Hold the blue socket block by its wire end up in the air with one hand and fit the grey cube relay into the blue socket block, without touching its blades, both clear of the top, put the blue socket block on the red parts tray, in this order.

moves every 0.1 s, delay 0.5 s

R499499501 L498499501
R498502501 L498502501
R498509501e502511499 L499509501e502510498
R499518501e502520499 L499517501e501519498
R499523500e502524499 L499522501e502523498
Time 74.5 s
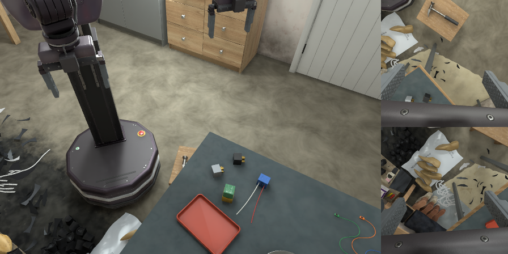C549 R439616380500600500594500533110e372509409 L535613445500600500595500532110e505523512

R499523500e503523498 L499523500e503522498
R498521501e503522499 L498522500e502521498
R498517501e501520501 L498517501e500520498
R498510501e500516502 L498509502e499515499
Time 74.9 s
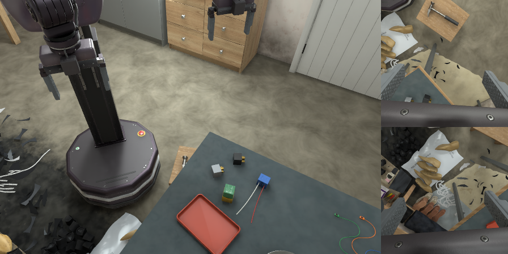C549 R438621380500600500594500533110e372513408 L535618446500600500595500532110e505527512

R499502501 L499501501
hold
hold
hold
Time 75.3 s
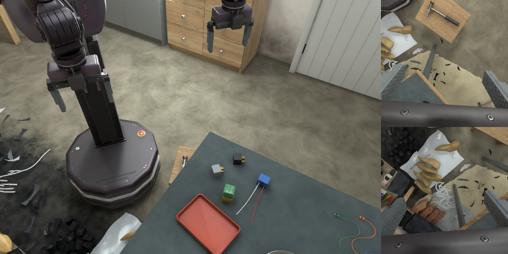C549 R439631380500600500594500533110e372522408 L535628445500600500595500532110e505536512

hold
Le504504500
Le508510502
Le510515503
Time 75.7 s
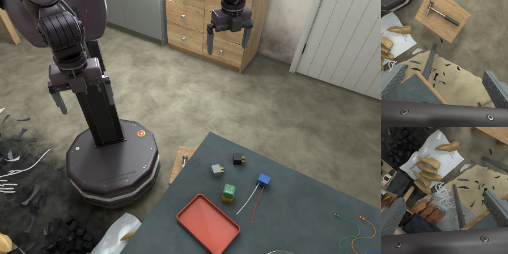C549 R439631380500600500594500533110e372524409 L535628445500600500595500532110e505538512

R499500501500501499460 L498499498499501500460
R501500500500506498460 L495499491497505500460
R503500498501513496460 L491498481495510499460e509510497
R507501497502522493500 L486497467491516499460
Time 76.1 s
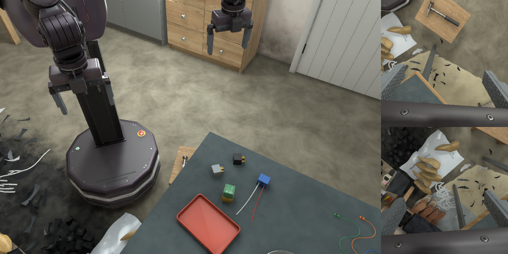C549 R439631380500600500594500533110e372524409 L535628445500600500595500532110e505538512

R511501496502528491460 L483496455488521499460
R512501495504532490460 L482495450486524498461
R513501495505534489467 L481493450484524497500
R513501495507534489500 L481488452483523497500
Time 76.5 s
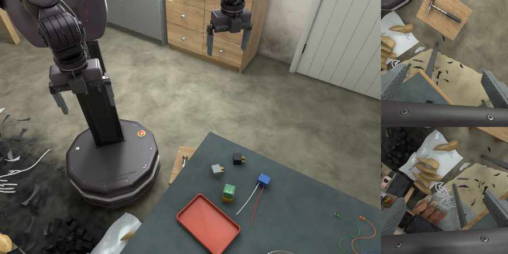C549 R440632380503600501597497523105e371525406 L534628441500600496597501525092e509544513

R513501496508533489500 L482484454482522496500
R513501495510533489500 L484481456481520495500
R513501495511533489500 L485478458480518495500e506512498
R513501495512532489500 L488474460479516494500e505512500
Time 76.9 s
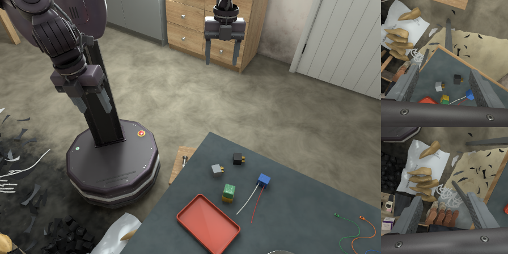C549 R445632378516599502597485482055e366528400 L528626422499598479600500495069e513548511

R513500496514531489500 L491471464479514494500
R513500496516531489500 L495469468478512493500
R512500495517531490500 L500468471478510492500
R512500495518530490500 L506468475478508491500
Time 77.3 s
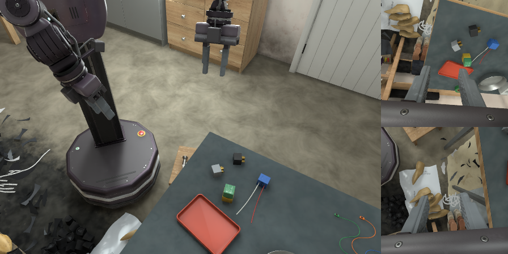C549 R452633375535594503567477430043e357538388 L521618399494587451591485462038e517555509

R513500495519529489500e491524488 L511469478478506490500
R513500495520528489500 L515473481480504489500
R512500495521527490500 L517483481483502488500
R512500495523526490500 L514499478489503486500
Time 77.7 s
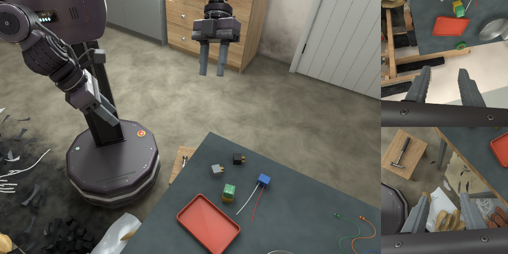C549 R457634373549587504529488405043e353545382 L519607386491571430582465454038e519560510

R511500496523523490500 L509512477495503486500
R509500496518518492500 L504518481500503488500
R506499497514513494500 L501519487503502490500
R505498499513511495500 L499519490504502491500
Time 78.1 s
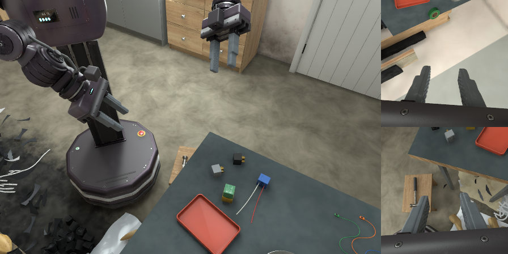C549 R464634370564576505481522404043e347559375 L526594375495546411568436464038e520566512

R506498499514512495500 L496522489504504491500
R508499497519515493500 L493530483507506486500
R510500496525519491500 L492539479510507482500
R511500494528520490500 L492542478512509479500
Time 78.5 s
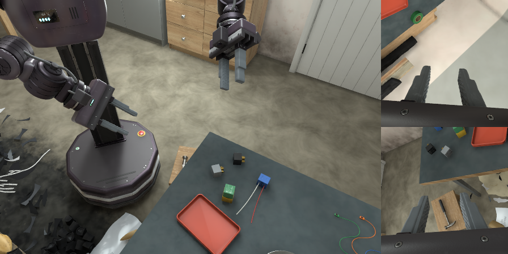C549 R469634368573568506461549422043e344567373 L529600366499544410554425462038e524577505

R512499494529518490500e501529499 L495544482514510477500
R512499496530517490500e501529501 L499542488514510476500e494509466
R512498497531516490500e503531502 L503540492515509476500
R511498496532514490500 L509536498515509476500
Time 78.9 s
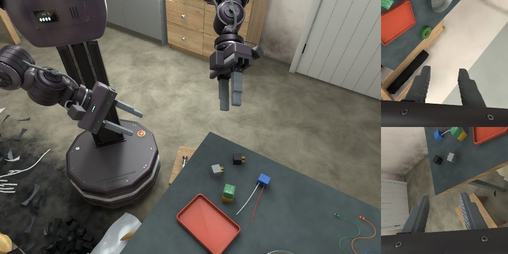C549 R473634367580559506452570447043e343575372 L528613359501552415537421452038e526598492

R511499496532513490500 L514533501515509476500
R511499495532512490500 L520529505515508476500
R511499496533510490500 L524525508515507477500
R511498496534509490500 L530519512515506477500
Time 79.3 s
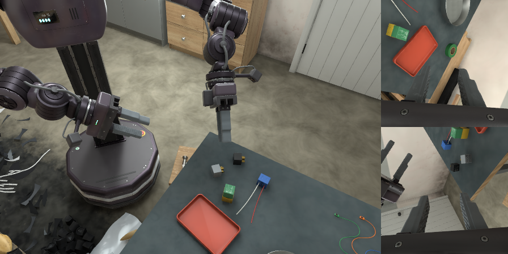C549 R479634364590543507457590506043e342592372 L528634351512570429497429430038e524606472

R511498495534508491500 L533514514515506478500
R510498495534506491500 L536512516516505479500
R510498495534505490500e515524511 L536512514515504481500
R510499495533503490500 L531516507511503485500
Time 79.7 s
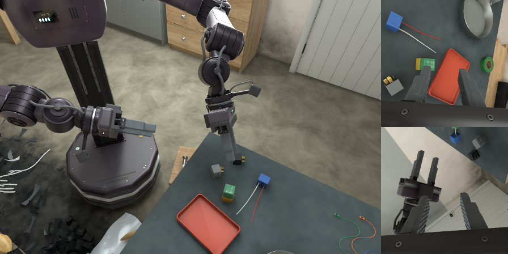C549 R484634362596528507472582551043e343602374 L535647352528577443469451419038e522606467

R508499496529502492500 L525518499507502490500
R505499498521501494500 L516516495504501495500
R503498499513500496500 L507511494501500498500
R500498500507500498500 L502505496
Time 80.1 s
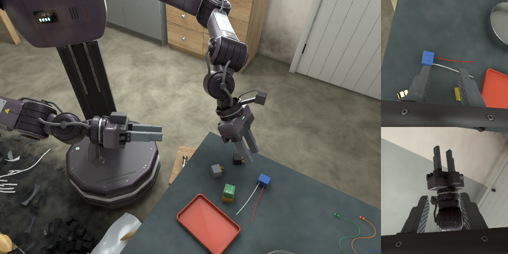C549 R490633360599509507490540591043e348618380 L553655359551577460450489414038e522604463

R499498501
hold
hold
hold
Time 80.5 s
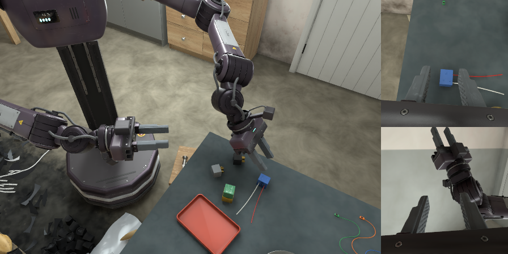C549 R493633358600499507493510599043e352624384 L561662358557575465448500415038e521605460

hold
R498499501 L497498502
R497498502 L497497502
hold
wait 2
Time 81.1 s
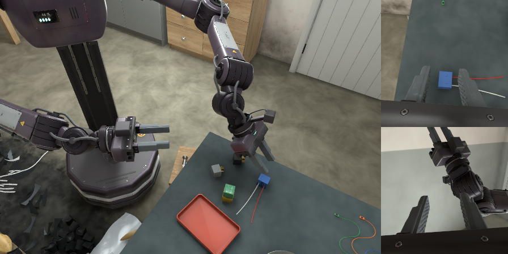C549 R494633358600498507493506600043e353625384 L561663357557574465448500415038e521605459

L499505499
L500512497
L501520496
L502525496500501500500
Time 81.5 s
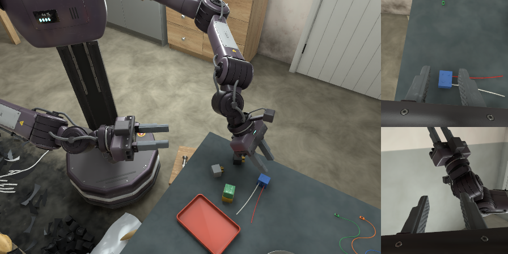C549 R493633358600498507493506600043e353625384 L561662357557574465448500415038e521605460

L501525498
L500520500
L499514501
L499509500
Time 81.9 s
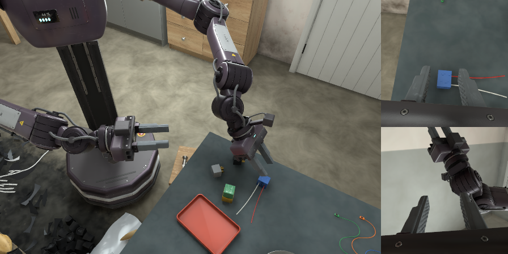C549 R493633358600498507493506600043e353625384 L561666356557574465448500415038e520606459

L499504501
hold
hold
L499499501500500500462
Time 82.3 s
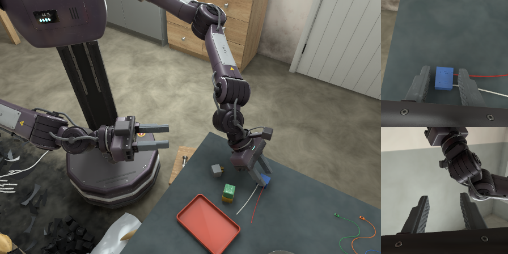C549 R493633358600498507493506600043e353625384 L562677355557574465447500415038e518609457

hold
hold
hold
hold
hold
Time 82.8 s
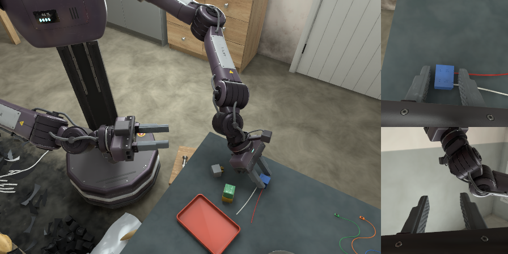C549 R493633358600498507493506600043e353625384 L562679355557574465447500415038e518610456

hold
hold
L498492501
L498485501
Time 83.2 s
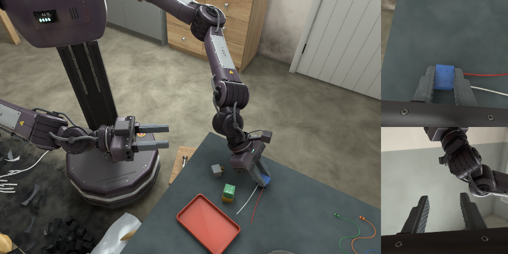C549 R493633358600498507493506600043e353625384 L562679355557574465447500415024e518610456

L499475501
L498466501
L495462500500502503500
L489465500500505505500
L481469500499510508500
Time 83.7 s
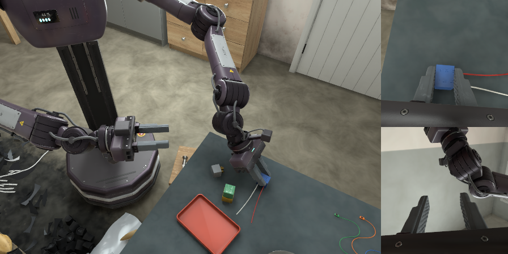C549 R493633358600498507493506600043e353625384 L562676355557574465447500415024e518609457

L475473501499513512500
L472475500499516514500
L470476500498517514500
R499499500501501498500 L468477500498517514500
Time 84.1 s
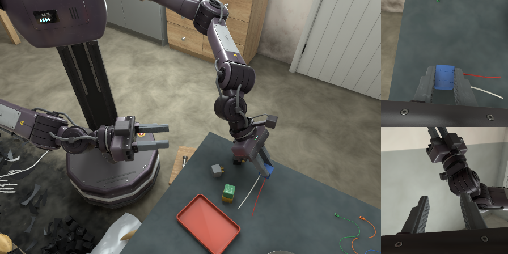C549 R493633358600498507493506600043e353625384 L561663355554576463445498417024e520606458

R499499500502502497500 L468477500498517514500
R498499501503503494500 L468478500497517514500
R498498501505505491500 L469478501496517515500
R499499501507506490500 L469479501495518515500
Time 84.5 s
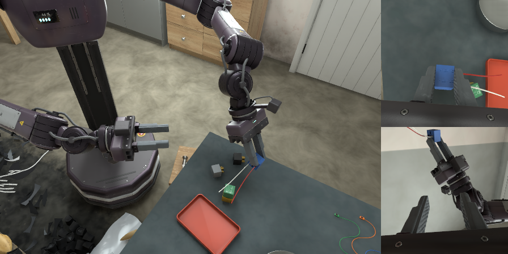C549 R493633358600498507493506600043e353625384 L550652354531582452430486430024e522602462

R500498501507506488500 L469479501494517514500e501492497
R502499500507506489500 L468480501494517514500e501489497
R503498500506505491500 L469480502494517513500e500489497
R507496500504503493500 L470482502494516513500e500489494
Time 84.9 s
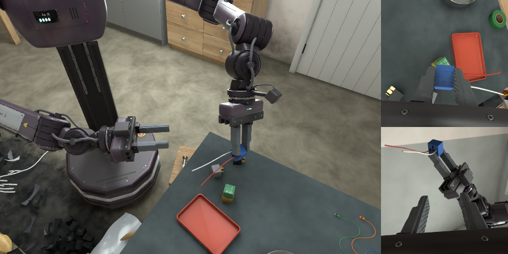C549 R493633358600491503497502600043e353628386 L537643354501583445420467450024e523599463

R511495499502502495500 L473483502494514512500e500490493
R512494499 L480487502495510509500e500494493
R511495499 L487492502497506506500e499496495
R507496500 L492495502498503503500
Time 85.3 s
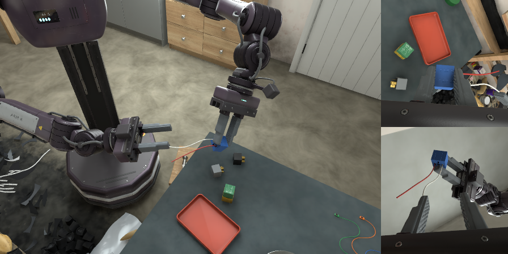C549 R494632358597475492505491599043e356636394 L524634354469575442419447475024e524596464

R504496500
R501498500
hold
hold
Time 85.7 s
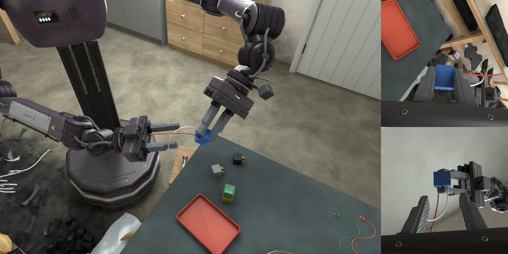C549 R499631357595470489507488599043e362637397 L514628354447564444425434495024e525593463

hold
hold
hold
hold
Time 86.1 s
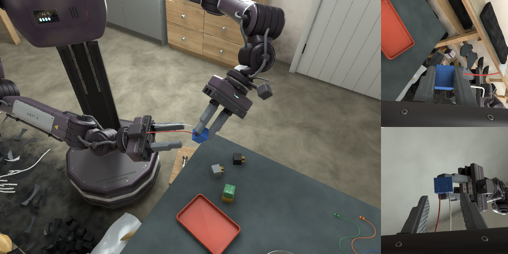C549 R502630357595470489507488599043e365636397 L513627354445562444426432497024e525592463

R502497500501500500500
R506495499
R511493499501500501500
R514494498
R515493498
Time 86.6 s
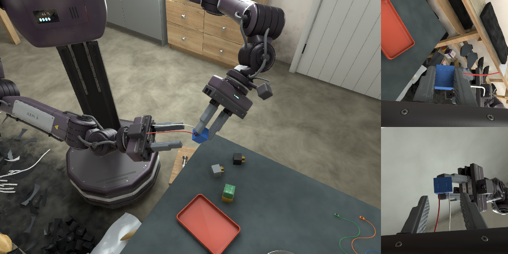C549 R502630357595470489507488599043e365636397 L513627354445562444426432496024e525592463

R514494498
R510495499 L498499501
R506496500
hold
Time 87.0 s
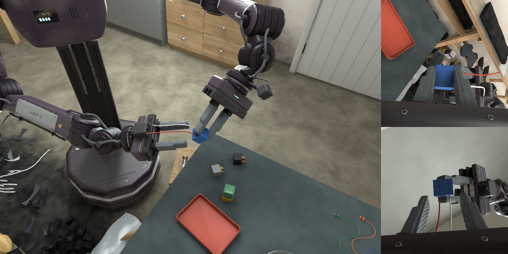C549 R506628356595471489507486599043e368635397 L513627354446562444426432496024e525592463

R499498501
R498499501500500500460
R498499501500500500460
R498499501500500500460
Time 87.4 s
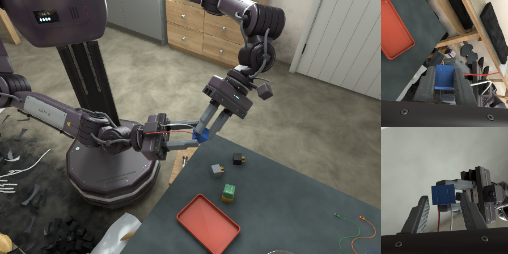C549 R512627355595472489507486599043e376632397 L514627354446562444426432496024e525592463

hold
R499499501500500500461
R499498501
hold
hold
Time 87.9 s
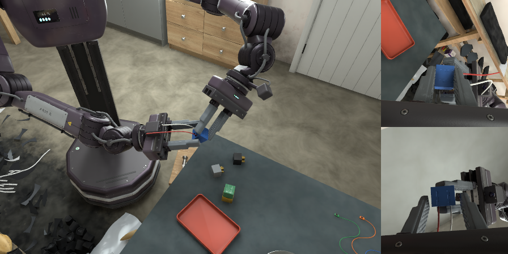C549 R512626355595472489507486599043e376631397 L513627354446562444426432496024e525592463

hold
hold
L498499501500500500514
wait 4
R498499501
L500498503
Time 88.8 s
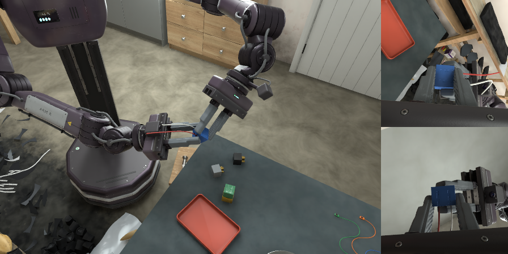C549 R512626355595472489507486599030e377631397 L514627354445562444427432496024e525592463

L502495505
L506490509e502491503
L511485514501500499500e503485504
L512486515504497499500e502484505
